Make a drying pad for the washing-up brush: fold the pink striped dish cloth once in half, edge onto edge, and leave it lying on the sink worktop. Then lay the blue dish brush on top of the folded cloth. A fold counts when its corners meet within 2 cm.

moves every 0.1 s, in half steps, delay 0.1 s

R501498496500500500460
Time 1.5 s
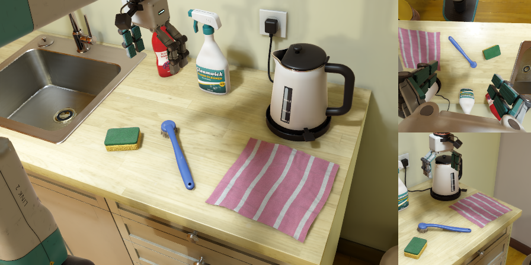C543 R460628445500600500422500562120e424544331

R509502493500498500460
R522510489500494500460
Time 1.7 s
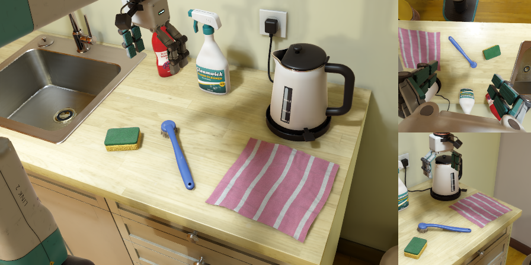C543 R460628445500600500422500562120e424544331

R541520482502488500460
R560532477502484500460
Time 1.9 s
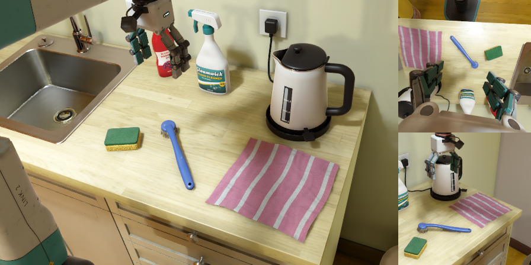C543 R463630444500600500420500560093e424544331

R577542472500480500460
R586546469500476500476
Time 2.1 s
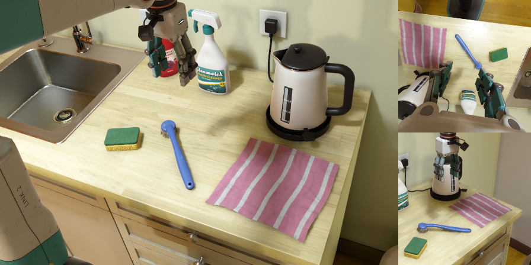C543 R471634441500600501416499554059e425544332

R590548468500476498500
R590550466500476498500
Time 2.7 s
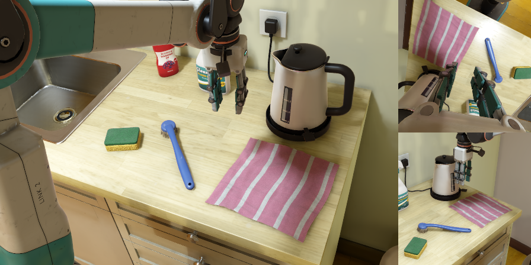C543 R498650432500600500405500531042e434546340

R593548472500476500500
R593546476500476498500
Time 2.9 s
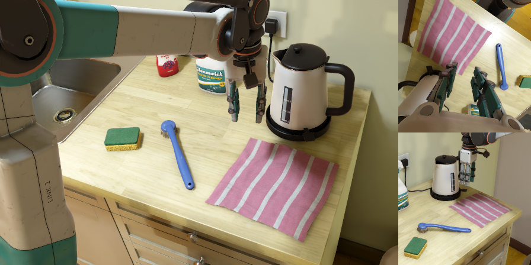C543 R511657428499600500402499519042e439547343

R595544478498476498500
R596542481498476498500
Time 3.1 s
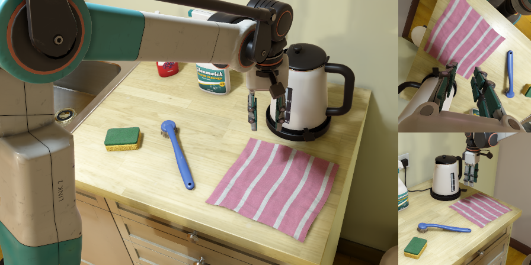C543 R521663426499600501400499510042e445549347

R598544485500476498500
R597542487500476498500
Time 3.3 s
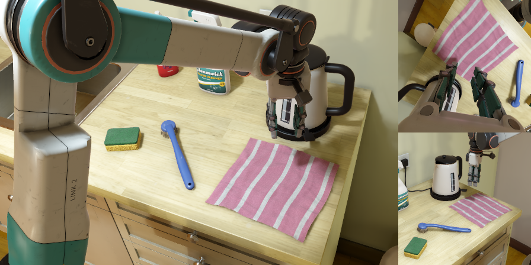C543 R530667425499600500400499503042e452553351

R595540487500476498500
R591540486500476498500
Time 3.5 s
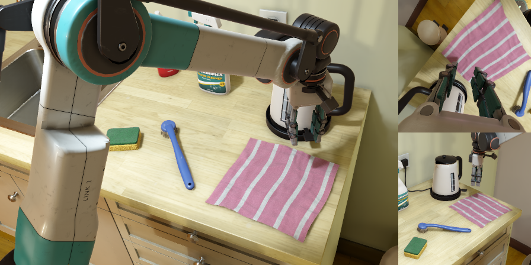C543 R543673423499600500400499491042e459556354

R579534488500480498500
R560524491500484498500
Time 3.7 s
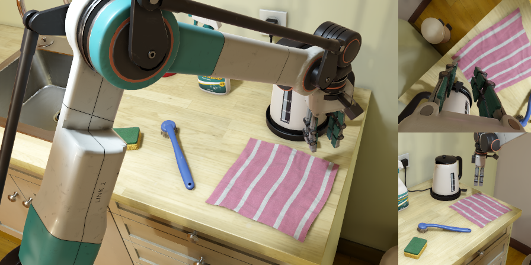C543 R551677422499600500401499484042e467561356

R533512493500490498500
R511502496
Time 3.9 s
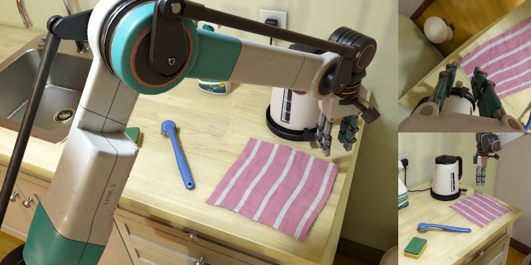C543 R559680421499600500403500477042e472564358

hold
hold
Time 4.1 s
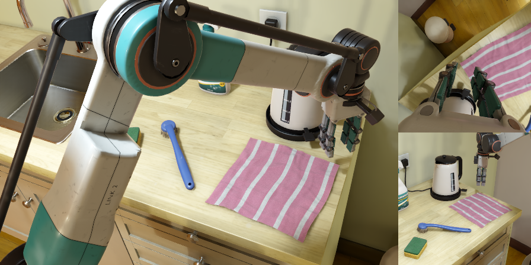C543 R560681420500600500403500476042e473565358

R498498502
hold
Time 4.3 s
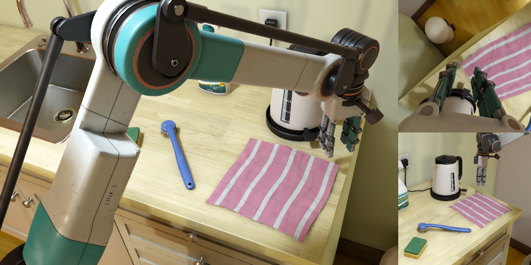C543 R560681420500600500403500476042e473565358

hold
R496494499
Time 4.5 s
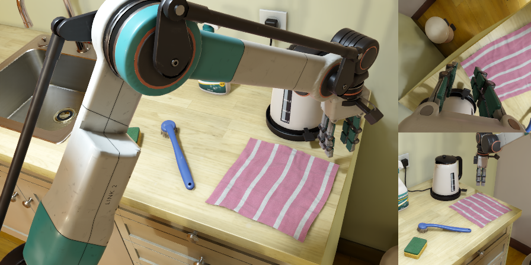C543 R560681421500600500403500476042e473565358

hold
hold
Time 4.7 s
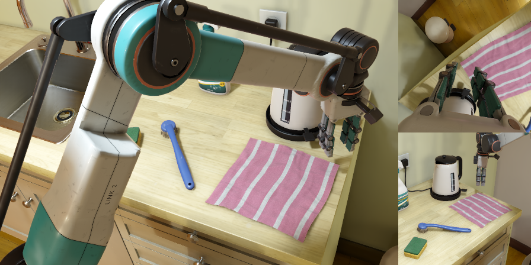C543 R560680421500600500403500476042e473565358

hold
R500516498
R502536500
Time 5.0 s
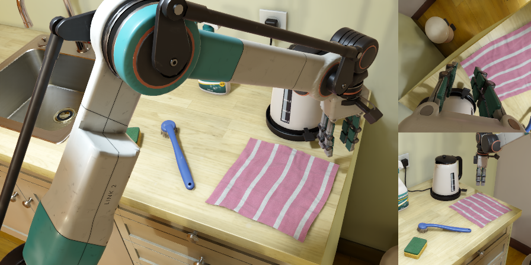C543 R560680421500600500403500476042e473565358

R504550501
R504554501
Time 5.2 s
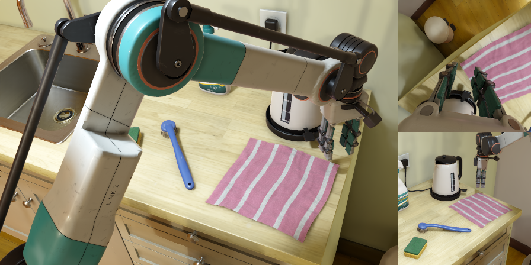C543 R560685421500600500403500476042e474567359

R502550500
R500542500
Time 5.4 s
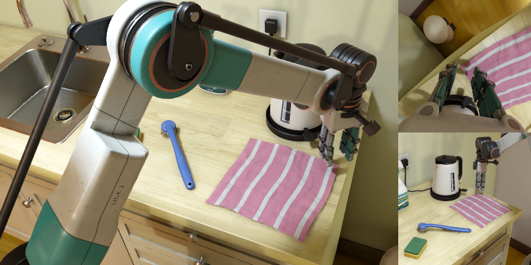C543 R561691421500600500403500476042e477569361

R500532500
R500522500
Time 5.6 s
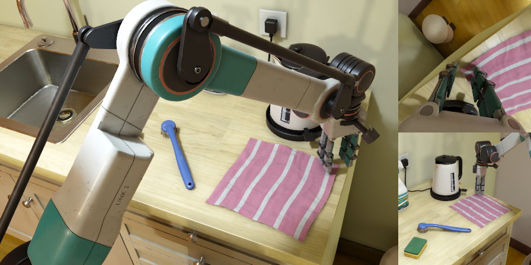C543 R561696421500600500403500476042e479572363

R498512498
hold
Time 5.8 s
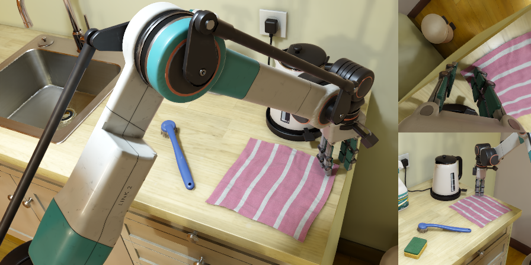C543 R561699421500600500403500476042e480573363

hold
hold
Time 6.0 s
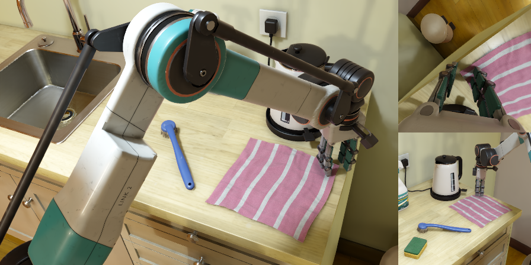C543 R561699421500600500403500477042e480573364

R492504497500500498491
R486506496500500498480
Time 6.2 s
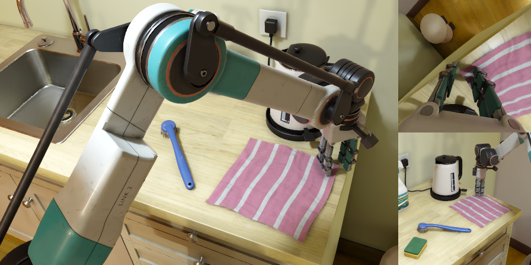C543 R561699421499600500403499477042e480573364

R483506495
R486506496500500498477
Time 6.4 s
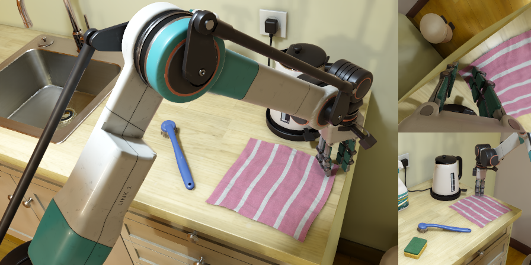C543 R559699421499600500403499477033e480573363

R488506496
R488508496500500498493
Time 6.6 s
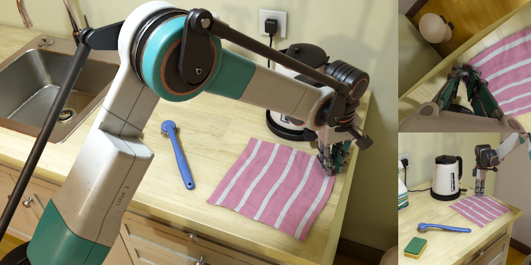C543 R558699421499600500403499477013e479572363

R488508496500500498495
R490508496
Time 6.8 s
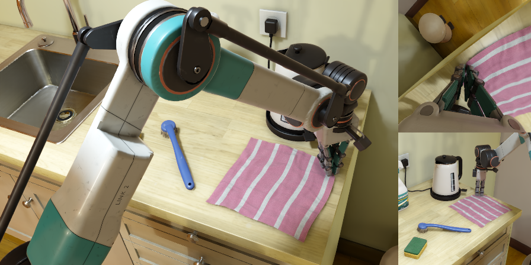C543 R557699420500600500403500477004e478572363

hold
hold
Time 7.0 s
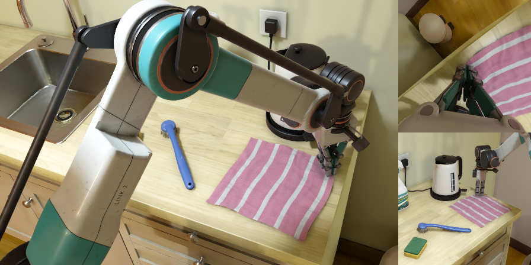C543 R556699420500600500403500477003e478571363

hold
R488490496500512500500
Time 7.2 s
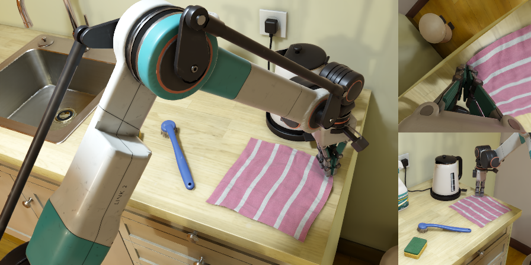C543 R556699420500600500403500477003e478571363

R479472495500522500500
R471452493500530500500
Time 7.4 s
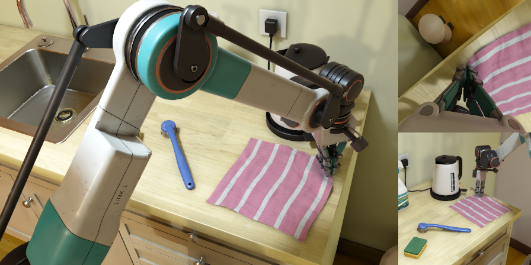C543 R555699420500600500402500480003e477570362

R467442491500534500500
R465446490500536500500
